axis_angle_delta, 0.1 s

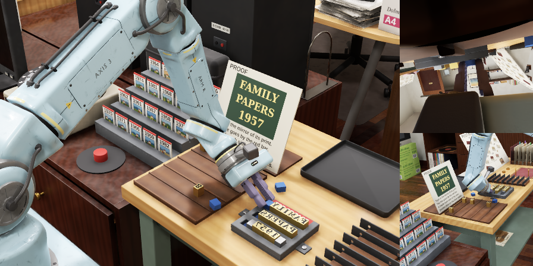R 557 -122 24, 0 -82 -58, 100 0 1, 15. Base. Camera -194 -706 769, 60 61 -53, 71 -70 -1

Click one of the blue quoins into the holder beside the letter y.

position: 0.0 0.0 0.2; rotation: -0.71 -0.69 -0.11 0.1; gripper: 2.6
base: 0.0 0.0 0.0
